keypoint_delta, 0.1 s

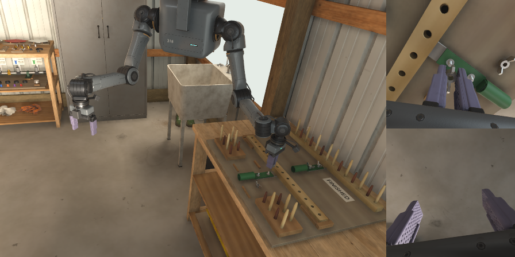R -447 700 1115, 0 100 0, 94 0 -34, 94. L 440 785 1057, 0 100 0, -72 0 -70, 17. Base. Camera 870, 4 50 86, 100 -9 0

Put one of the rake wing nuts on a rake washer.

R500500500 L500501500512500512488500488 B500500500
